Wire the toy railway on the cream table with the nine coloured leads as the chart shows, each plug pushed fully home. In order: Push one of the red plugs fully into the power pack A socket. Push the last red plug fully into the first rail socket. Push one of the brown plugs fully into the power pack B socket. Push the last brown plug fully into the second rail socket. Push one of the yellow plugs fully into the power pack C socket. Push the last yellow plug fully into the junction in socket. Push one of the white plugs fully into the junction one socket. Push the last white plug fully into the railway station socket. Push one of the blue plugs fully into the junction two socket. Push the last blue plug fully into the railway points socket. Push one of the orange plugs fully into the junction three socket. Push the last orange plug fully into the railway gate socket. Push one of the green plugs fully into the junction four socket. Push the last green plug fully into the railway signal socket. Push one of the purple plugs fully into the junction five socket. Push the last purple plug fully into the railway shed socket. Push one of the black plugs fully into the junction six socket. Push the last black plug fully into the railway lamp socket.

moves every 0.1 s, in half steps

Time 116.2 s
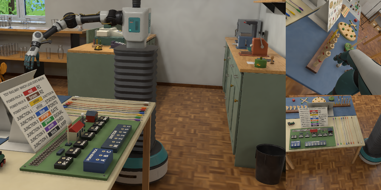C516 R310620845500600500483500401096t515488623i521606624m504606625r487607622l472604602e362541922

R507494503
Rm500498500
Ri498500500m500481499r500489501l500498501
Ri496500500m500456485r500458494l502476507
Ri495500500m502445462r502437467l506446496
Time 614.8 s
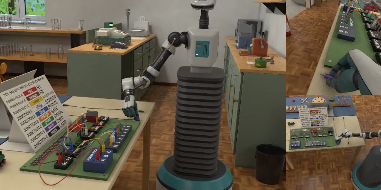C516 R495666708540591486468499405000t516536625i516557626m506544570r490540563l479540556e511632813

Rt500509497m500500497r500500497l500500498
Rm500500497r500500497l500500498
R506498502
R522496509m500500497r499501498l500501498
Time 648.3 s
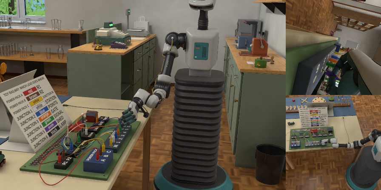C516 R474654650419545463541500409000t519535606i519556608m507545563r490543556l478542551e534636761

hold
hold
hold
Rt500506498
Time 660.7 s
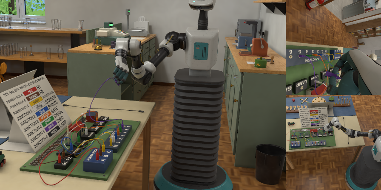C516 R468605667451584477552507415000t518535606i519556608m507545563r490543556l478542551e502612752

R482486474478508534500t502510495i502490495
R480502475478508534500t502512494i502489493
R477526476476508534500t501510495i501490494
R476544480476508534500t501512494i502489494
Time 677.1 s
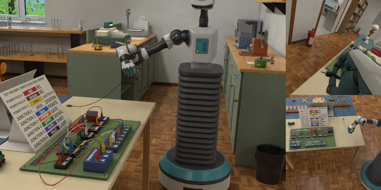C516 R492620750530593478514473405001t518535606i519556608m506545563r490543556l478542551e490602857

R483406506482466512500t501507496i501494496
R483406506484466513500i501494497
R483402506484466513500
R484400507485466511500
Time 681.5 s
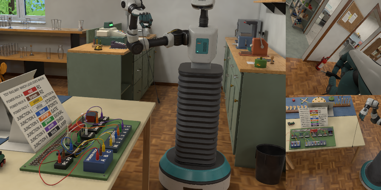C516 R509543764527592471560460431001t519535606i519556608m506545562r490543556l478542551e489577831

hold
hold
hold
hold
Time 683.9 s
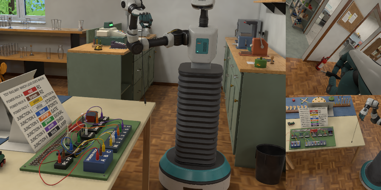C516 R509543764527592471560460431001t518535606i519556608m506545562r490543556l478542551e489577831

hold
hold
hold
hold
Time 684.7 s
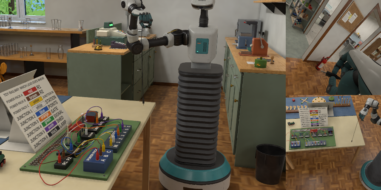C516 R509543764527592471560460431001t518535606i519556608m506545562r490543556l478542551e489577831

hold
hold
hold
hold
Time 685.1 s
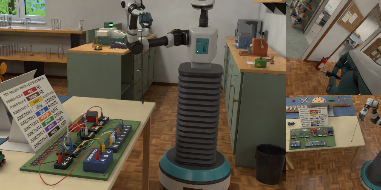C516 R509543764527592471560460431001t518535606i519556608m506545562r490543556l478542551e489577831

hold
hold
hold
hold
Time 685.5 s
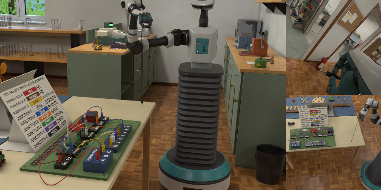C516 R509543764527592471560460431001t518535606i519556608m506545562r490543556l478542551e489577831

hold
hold
hold
hold
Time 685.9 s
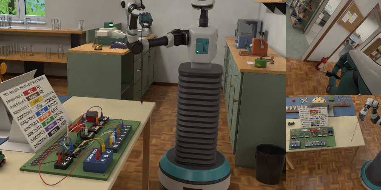C516 R509543764527592471560460431001t518535606i519556608m506545562r490543556l478542551e489577831

hold
hold
hold
hold
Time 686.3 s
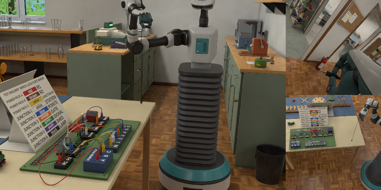C516 R509543764527592471560460431001t518535606i519556608m506545562r490543556l478542551e489577831

hold
hold
hold
hold
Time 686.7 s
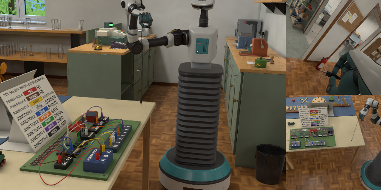C516 R509543764527592471560460431001t518535606i519556608m506545562r490543556l478542551e489577831

hold
hold
hold
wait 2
B501500500
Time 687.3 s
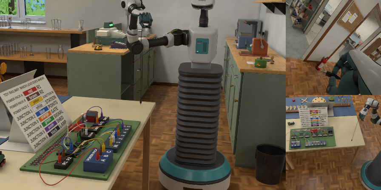C516 R509543764527592471560460431001t518535606i519556608m506545562r490543556l478542551e489577831

B505500500
B512500500
B520500499
B528501499
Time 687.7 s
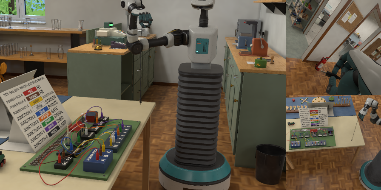C516 R508542761527592470560460431001t518535606i519556608m506545562r490543556l478542551e488577827

B535501499
B541501499
B545500499
B549501499
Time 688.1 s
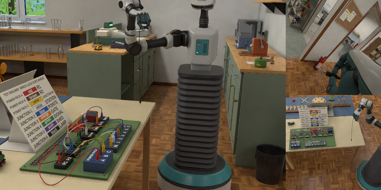C516 R505543745526592470560460430001t518535606i519556608m506545562r490543556l478542551e486577812

B551501499
B551501499
B551500499
B549500499
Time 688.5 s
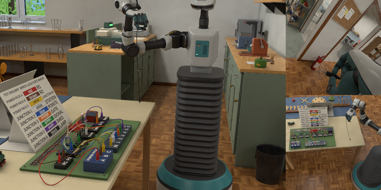C516 R501543724526592470560460430001t518535606i519556608m506545562r490543556l478542551e482577791

B545501499
B541501499
B536501500
B529500500
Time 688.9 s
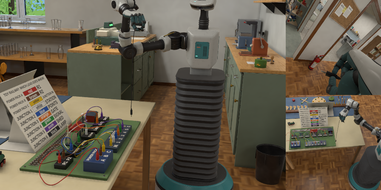C516 R498543708526592470560460430001t518535606i519556608m506545562r490543556l478542551e479577775

B522500500
B514500499
hold
hold
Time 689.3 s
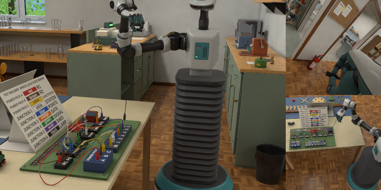C516 R497543701526592470559460430001t518535606i519556608m506545562r490543556l478542551e477577769

hold
B500500500
hold
hold
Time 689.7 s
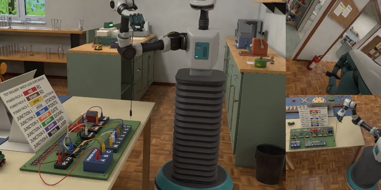C516 R497543702526592470559460430001t518535606i519556608m506545562r490543556l478542551e478577769

hold
hold
hold
hold
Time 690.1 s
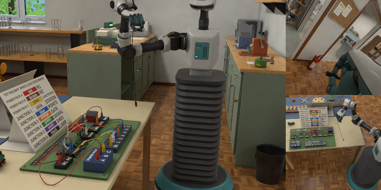C516 R497543702526592470559460430001t518535606i519556608m506545562r490543556l478542551e478577769

hold
hold
hold
hold
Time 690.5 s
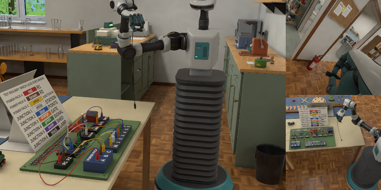C516 R497543701526592470559460430001t518535606i519556608m506545562r490543556l478542551e478577769

hold
hold
hold
hold
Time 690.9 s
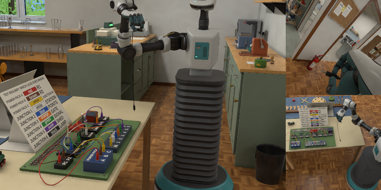C516 R497543702526592470559460430001t518535606i519556608m506545562r490543556l478542551e478577769

hold
hold
Rt500506498i502493495
hold
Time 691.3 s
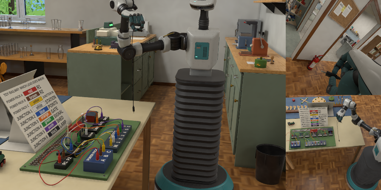C516 R497543702526592470559460430001t518535606i519556608m506545562r490543556l478542551e478577769

hold
hold
hold
hold
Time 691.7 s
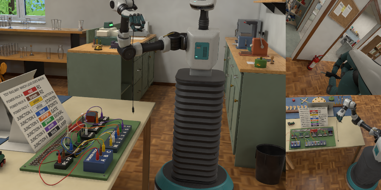C516 R497543702526592470559460430001t518534606i520556607m506545563r490543556l478542551e478577769

hold
hold
hold
hold
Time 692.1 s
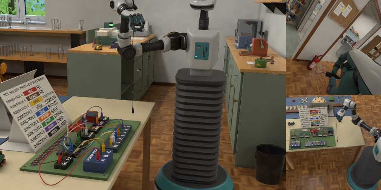C516 R497543702526592470559460430001t518534606i520556607m506545563r490543556l478542551e478577769

hold
hold
hold
hold
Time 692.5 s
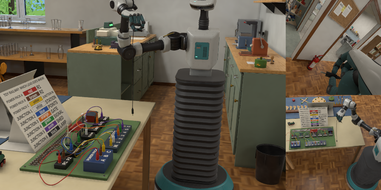C516 R497543702526592470559460430001t518534606i520556607m506545563r490543556l478542551e478577769

hold
hold
hold
hold
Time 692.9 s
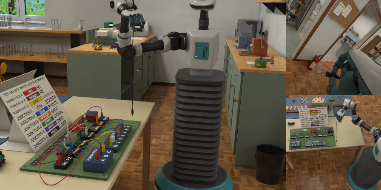C516 R497543702526592470559460430001t518534606i520556607m506545563r490543556l478542551e478577769

hold
hold
hold
hold
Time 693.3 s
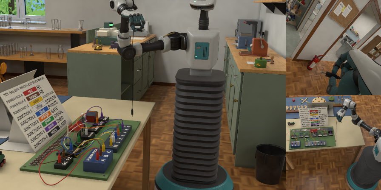C516 R497543702526592470559460430001t518534606i520556607m506545563r490543556l478542551e478577769

Rt502507497i500494497
hold
hold
hold
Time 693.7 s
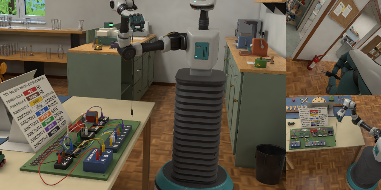C516 R497543702526592470559460430001t519534606i519556607m506545563r490543556l478542551e478577769

hold
hold
hold
hold
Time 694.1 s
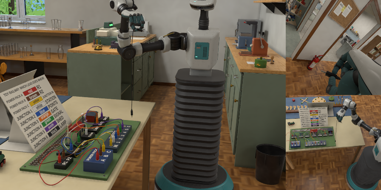C516 R497543702526592470559460430001t519534606i519556607m506545562r490543556l478542551e478577769

hold
hold
hold
hold
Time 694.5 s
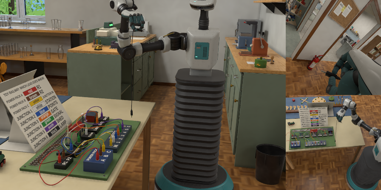C516 R497543702526592470559460430001t519534606i519556607m506545562r490543556l478542551e478577769

hold
hold
hold
hold
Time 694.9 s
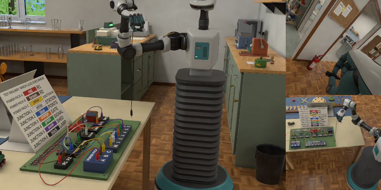C516 R497543702526592470559460430001t519534606i519556607m506545562r490543556l478542551e478577769

hold
hold
hold
hold
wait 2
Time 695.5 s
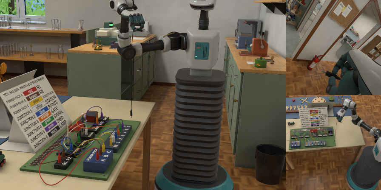C516 R497543702526592470559460430001t519534606i519556607m506545562r490543556l478542551e478577769

hold
hold
hold
R486504486499502504500
R470514467497502507500
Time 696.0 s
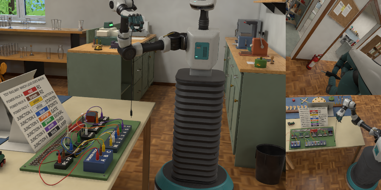C516 R495544700525592469559461430001t519534606i519556607m506545562r490543556l478542551e478577768

R452526447498504512500
R445536438495506518500t500507496
R447554443494510526500t500509495i501492495
R457570456491514533500t500510495i502491495
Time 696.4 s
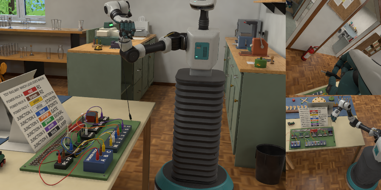C516 R483553688511593466561467428000t519535606i519556607m506545562r490543556l478542551e483579760

R468578466490516537500t501512494i502489494
R470582471489516539500t501513493i502488493
R473580470489516539500t501512494i501489493
R474580468490516537500t501507496i499493495
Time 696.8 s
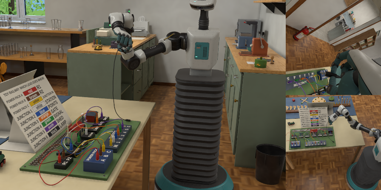C516 R476568682486591460560476424000t518535606i522555608m506545562r490543556l478542551e484591764

R475582465492516538500
R474584462492516538500i498494496
R473588453490514537500t502509496i500492496
R475588443491514535500t502510495i501491495
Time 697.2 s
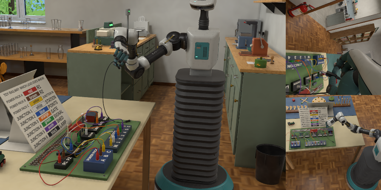C516 R468588672457580458556487418000t519535606i519556607m506545562r490543556l478542551e491605764

R477586433491514533500t502512494i502490494
R478584425492514531500t501513493i502488493
R477584420493512529500t501515492i502486491
R480582424493512529500t501516491i501485490
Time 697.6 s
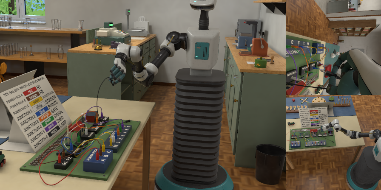C516 R462606656438567459551494414000t519535606i520556608m506545562r490543556l478542551e506615756

R491588434491512529500t502517491i502484490
R507594453491512529500
R533594491492512527500
R556586528493510523500
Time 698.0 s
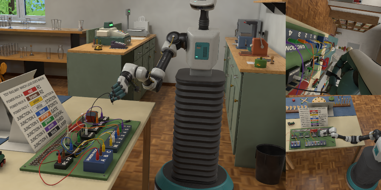C516 R464624650423551462544499410000t519536606i519556608m506545562r490543556l478542551e520624754

R567584549495506518500
R562582552496504511500
R549586538497504507500
R537584525t501515492i503486491
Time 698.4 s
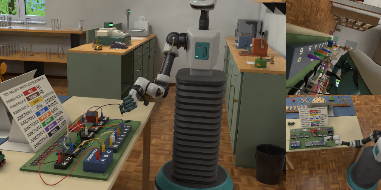C516 R475642659418544463541500409000t519536606i519556608m506545562r490543556l478542551e532637767

R524570511t501510495i502490494
R510552506t501507497i502492496
R504528501
hold
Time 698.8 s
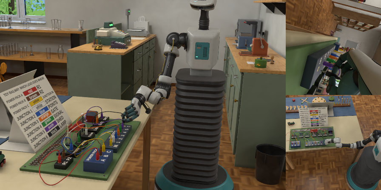C516 R477652660418544463541500409000t519535606i520556608m506545562r490543556l478542551e535640771

hold
hold
hold
hold
R499494502
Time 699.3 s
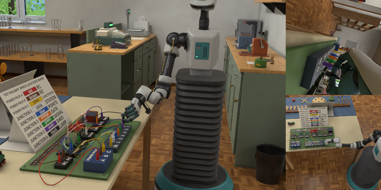C516 R477652660418544463541500409000t519535606i520556608m506545562r490543556l478542551e535640771

hold
hold
hold
R504498500
R505500498
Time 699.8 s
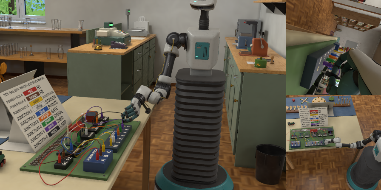C516 R477652660418544463541500409000t519535606i520556608m506545562r490543556l478542551e535640771

R505504498
R503506499
R502506501
R501504503
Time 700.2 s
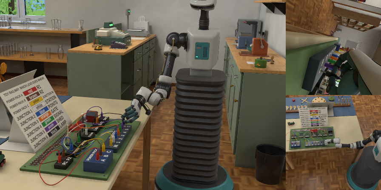C516 R477653659418544463541500409000t519535606i520556608m506545562r490543556l478542551e536640770

hold
hold
hold
hold
